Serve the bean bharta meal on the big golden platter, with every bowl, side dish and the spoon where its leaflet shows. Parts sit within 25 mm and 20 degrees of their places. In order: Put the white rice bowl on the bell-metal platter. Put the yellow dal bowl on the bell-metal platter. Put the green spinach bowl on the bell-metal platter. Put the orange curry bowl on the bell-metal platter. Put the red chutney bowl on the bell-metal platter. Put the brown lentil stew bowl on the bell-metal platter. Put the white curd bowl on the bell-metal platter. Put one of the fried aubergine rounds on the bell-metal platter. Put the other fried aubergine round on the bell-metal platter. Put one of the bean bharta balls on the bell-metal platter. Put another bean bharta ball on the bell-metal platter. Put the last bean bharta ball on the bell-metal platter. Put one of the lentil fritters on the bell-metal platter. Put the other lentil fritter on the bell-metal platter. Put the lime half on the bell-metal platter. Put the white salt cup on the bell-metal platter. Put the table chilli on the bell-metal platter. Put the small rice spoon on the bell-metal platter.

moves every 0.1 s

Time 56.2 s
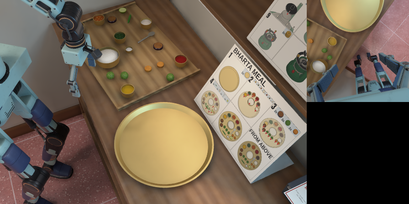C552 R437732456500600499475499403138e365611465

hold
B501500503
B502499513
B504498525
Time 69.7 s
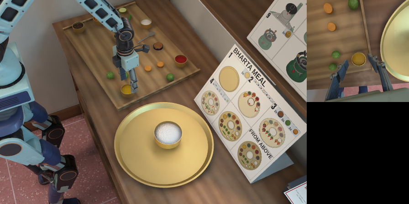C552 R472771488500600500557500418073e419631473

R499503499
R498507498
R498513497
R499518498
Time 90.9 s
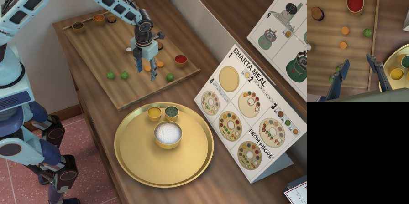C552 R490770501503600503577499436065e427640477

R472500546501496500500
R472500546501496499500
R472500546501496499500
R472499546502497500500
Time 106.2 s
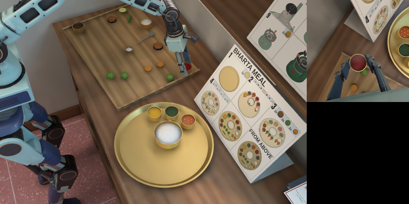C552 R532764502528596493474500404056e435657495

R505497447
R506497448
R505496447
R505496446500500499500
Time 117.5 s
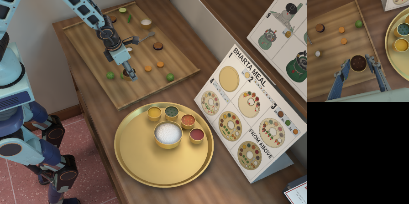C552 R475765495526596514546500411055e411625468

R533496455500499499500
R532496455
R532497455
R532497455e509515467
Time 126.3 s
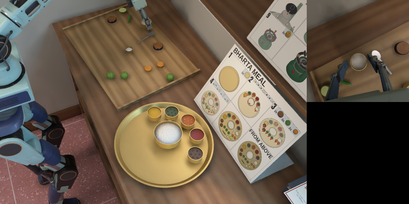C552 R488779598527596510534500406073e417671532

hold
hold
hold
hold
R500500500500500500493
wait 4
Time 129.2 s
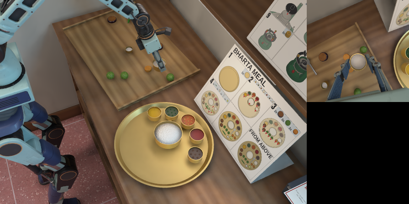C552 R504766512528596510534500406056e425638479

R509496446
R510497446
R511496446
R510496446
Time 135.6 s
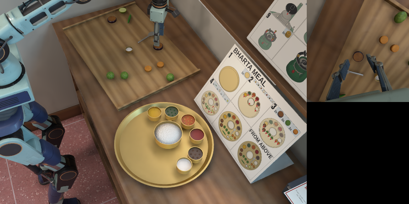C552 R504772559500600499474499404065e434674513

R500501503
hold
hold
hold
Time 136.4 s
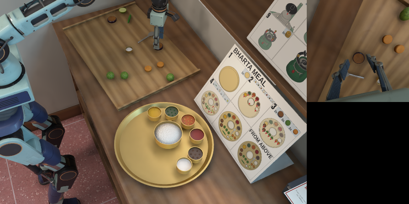C552 R504777560500600500474500403065e435677514

R500516500
R500509500
R500504500
R500505500
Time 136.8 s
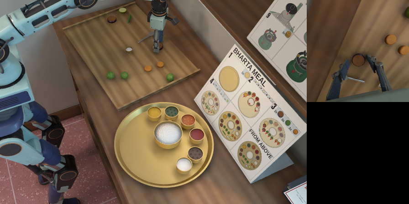C552 R504782560500600500474500403065e436680514

R501505500
R500504500
hold
hold
R500501500500500500479
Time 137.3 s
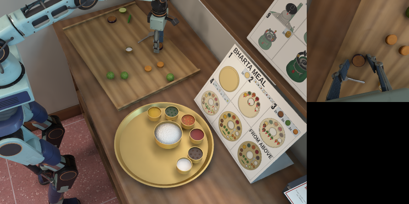C552 R504783560500600500474500403065e436681515

R500499500
R500498500
hold
hold
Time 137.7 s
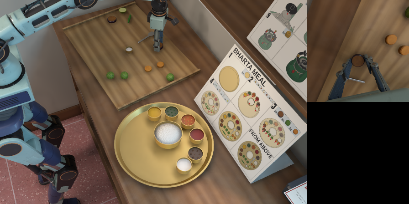C552 R504783560500600500474500403047e436680515

hold
R500491500
R500484499
R499481493
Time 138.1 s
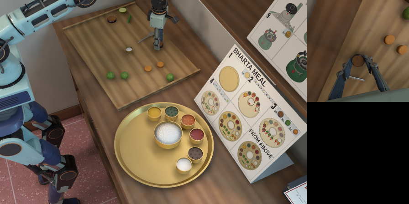C552 R504779560500600500474500403046e435678514

R497485484
R495487471e499467479
R491491458e498462472
R490494450e496463471
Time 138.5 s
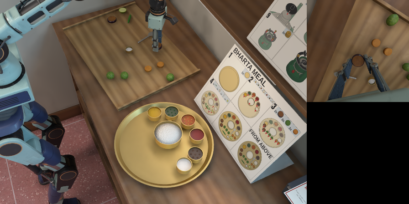C552 R502774548500600500474500403045e434664506

R489496447
R489496446
R490497446
R490497446
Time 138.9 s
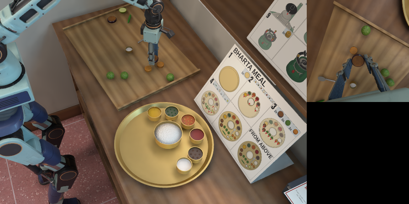C552 R498772527500600500474501403046e432651493

R490497447
R490497447
R490497446
R490497446500500500500
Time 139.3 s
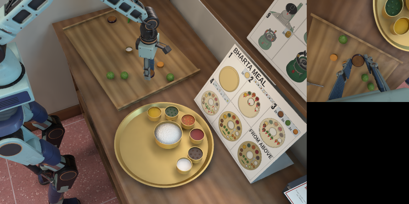C552 R493771501500600500474500403046e429643481

R490497447
R490497446
R490497446
R491498447
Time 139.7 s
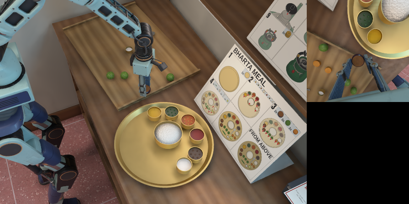C552 R489770480500600501474501403046e426638469

R491500447
R490506449
R491513453
R493524465499500500500
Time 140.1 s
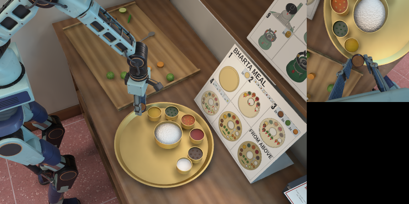C552 R485772455500600501474501403046e425638457

R497531479
R499529491
R500521497
R500512500
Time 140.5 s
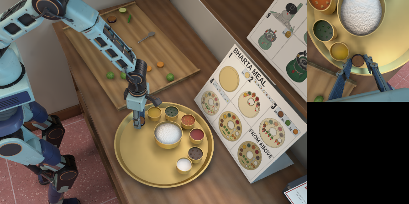C552 R484784449499600500474500403046e430644454

R500506501
R500506501
hold
hold
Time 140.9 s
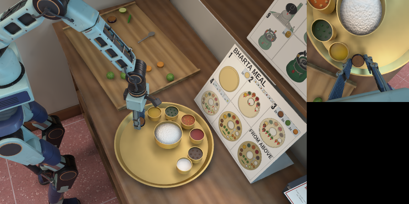C552 R484784449500600499474499403046e430644455

R501501500500500500500
hold
hold
hold
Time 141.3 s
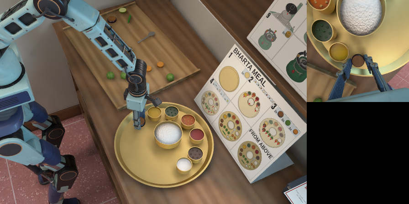C552 R484784449500600499474499403046e430644455

R500500500500500500500
hold
hold
hold
hold
R500500500500500500509
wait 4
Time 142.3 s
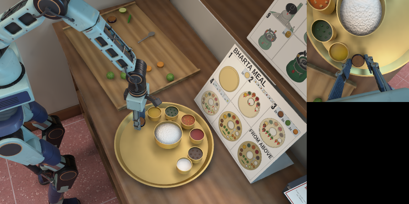C552 R484784449500600499474499403053e430644455

hold
R500497500501500500500
R499492501
R498484505501500500500
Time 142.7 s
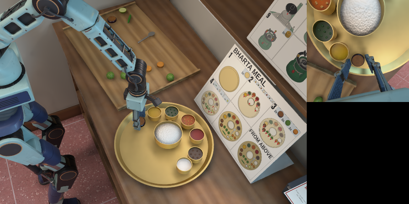C552 R484782449500600500474500404055e429643455

R497477512
R495476524
R490482539500499500500
R488489549500498501500
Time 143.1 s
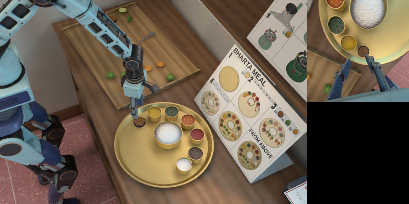C552 R481773459501600500474500403055e424636461

R487495554500498501500
R487498555500497500500
R487500554500497500500
R487499554500497501500
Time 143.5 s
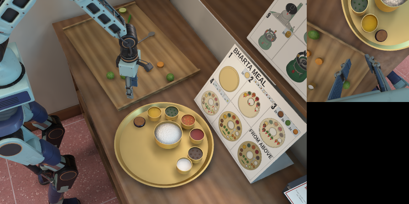C552 R476772483500600500478500402055e421633473

R486500555501497501500
R486500554501497500500
R487500554500497500500
R487499555500497500500
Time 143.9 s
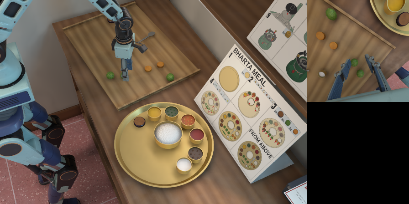C552 R470771507500600500483500402055e418633486

R487500554
R487499554501497500500
R487499554501497501500
R487499554500497500500e497508523
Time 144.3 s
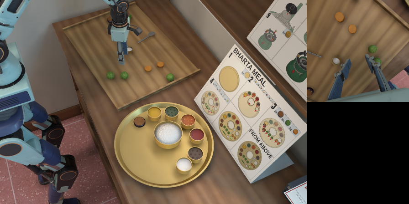C552 R464771531500600500486500401055e415635498

R487500554500497500500e496509524
R487500554501497500500
R487500555501497500500
R487499554501497500500
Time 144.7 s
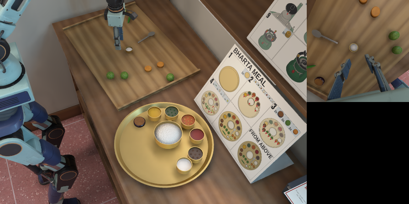C552 R459771552500600500490500400055e413639510

R487499554500497500500
R487499554500497500500
R487500555501497500500
R487500555501498500500
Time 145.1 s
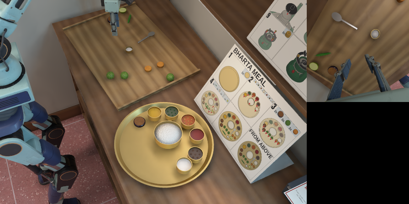C552 R452771578500600500495500400055e410647522

R488499555501498500500
R488500553501497500500
R488501550
R490501543501498500500
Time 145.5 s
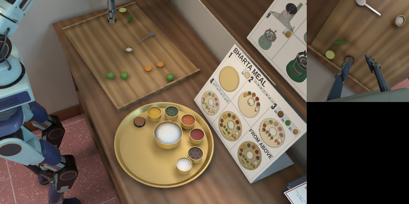C552 R447771601500600500499500400055e407659534

R494502530
R497502517
R499501507
hold
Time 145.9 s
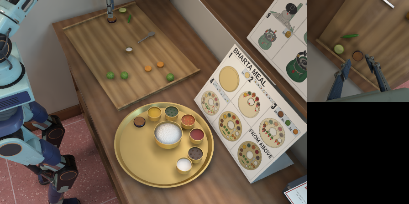C552 R444771610500600500500500400055e406666539

hold
R500500500500500500500
hold
hold
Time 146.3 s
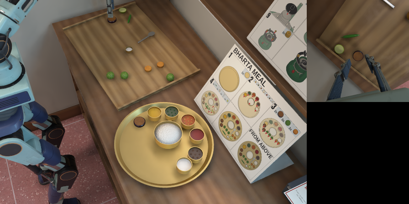C552 R444771610500600500500500400055e406666539

hold
R500508501500500500509
R501516502
R501522502
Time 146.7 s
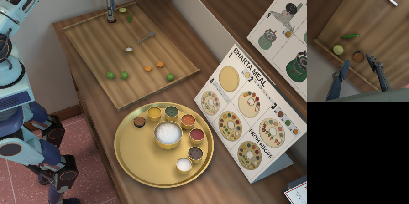C552 R445775611500600500500500400064e406668540

R500523501
R500517501
R500510500
R500505500
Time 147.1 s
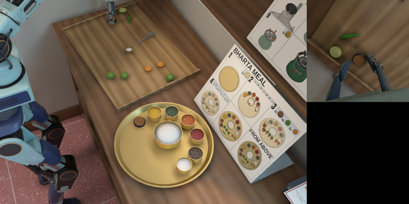C552 R445782611500600500500500400064e407673541

R500505500
R500503500
hold
hold
R500500500500500500480
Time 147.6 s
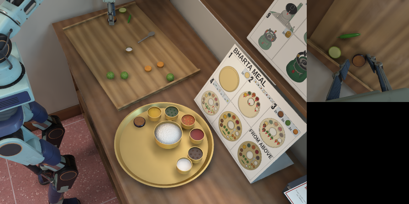C552 R445783611500600500500500400064e407674541

hold
hold
hold
hold
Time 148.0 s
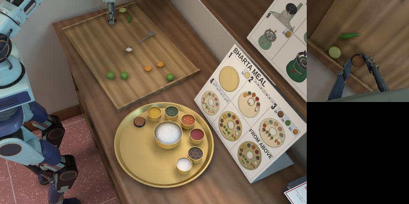C552 R445783611500600500500500400046e407674541

hold
hold
hold
R500493500
R500484499
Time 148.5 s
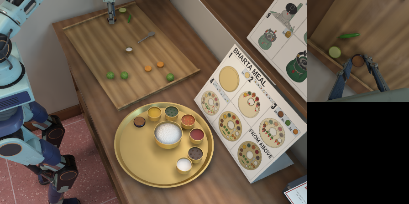C552 R445782611500600500500500400045e407673541

R501478492
R503478483
R506483468
R508489455
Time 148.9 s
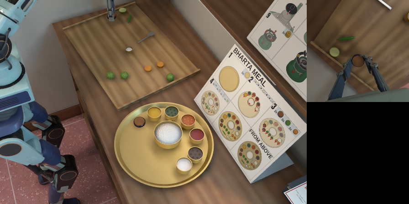C552 R446773603500600501500501400045e407661536

R508494447500499500500
R508497445499498500500
R509499445499498500500e509474470
R509500446499498500500
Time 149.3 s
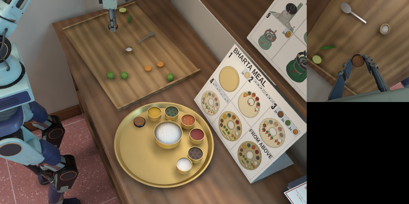C552 R450772583500600501502501400045e410647523

R510499445499498500500
R509499445499498500500
R509499446
R509500445499498501500
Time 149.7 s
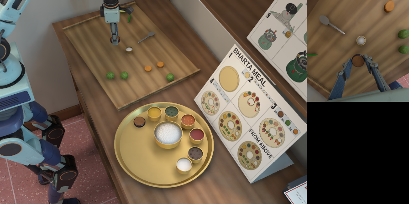C552 R454771556500600500504500400045e412638510

R510499445
R510499445500498500500
R509499445
R509500446499498500500
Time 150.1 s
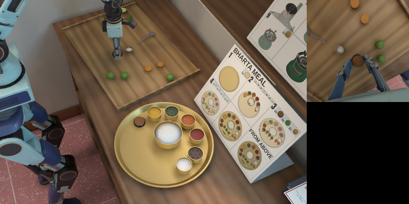C552 R458771535500600501507501400045e414633497

R510499446499498500500
R510499445
R509499445499499500500
R509500446499498500500
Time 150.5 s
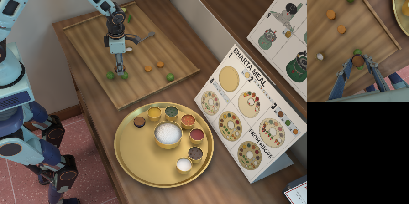C552 R462771511500600501509501400045e416630484

R510499446500498500500
R510499445500498500500
R510499444
R509500446499498500500e501501469
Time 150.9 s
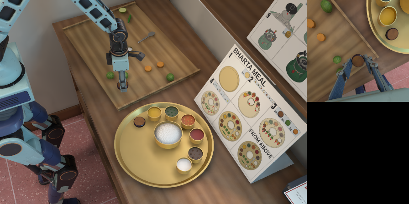C552 R467770484500600501512501401045e417629471

R510499446
R510499446499498499500
R510500445
R509501445500498500500
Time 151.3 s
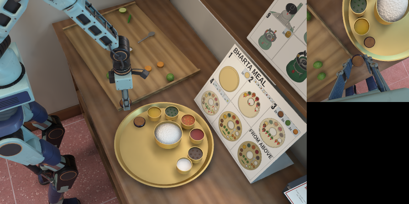C552 R471770460500600500515500401045e417630457

R510504445
R509510449
R507519461
R505525476
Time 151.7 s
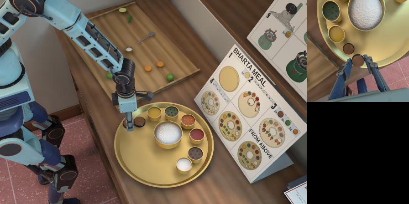C552 R474773440499600501517501401045e420636445

R503525489
R501520497
R500512500
R500507500
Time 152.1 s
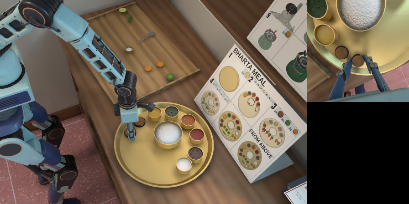C552 R475783436499600500517500401045e424642443

R500503500
hold
hold
R500500500
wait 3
R500500500500500500510
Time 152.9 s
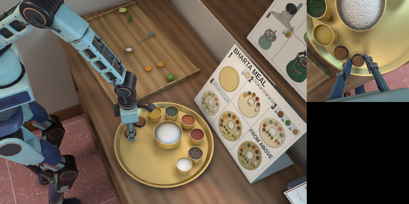C552 R475784436500600500517500401045e425642443

hold
hold
hold
R500497500
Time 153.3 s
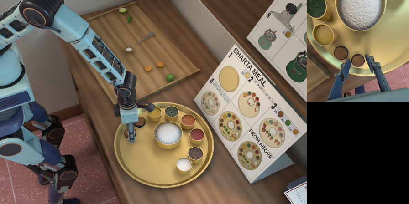C552 R475784436500600500517500401055e425642443

R500490500
R499485503
R497483510
R493485520
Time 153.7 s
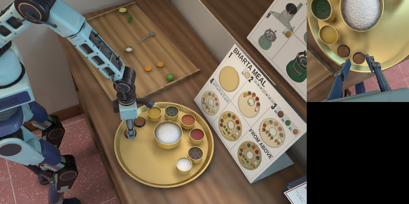C552 R475778437500600500516500401055e422638445

R489489534500501500500
R485492545500503500500
R484494551500505500500
R483495552500506501500
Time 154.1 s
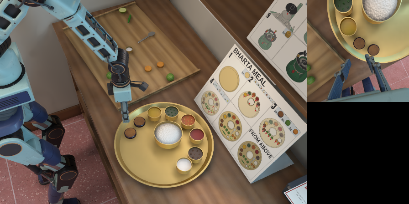C552 R470775452500600500514500401055e418632456

R482496553500506501500
R482496552500506501500
R483496552501507500500
R483496552501506500500
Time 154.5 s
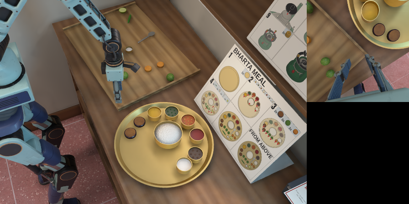C552 R461772478500600500502500400055e415628470

R483496553500506501500
R483497552500506501500
R484498549501506500500
R486498544501504500500
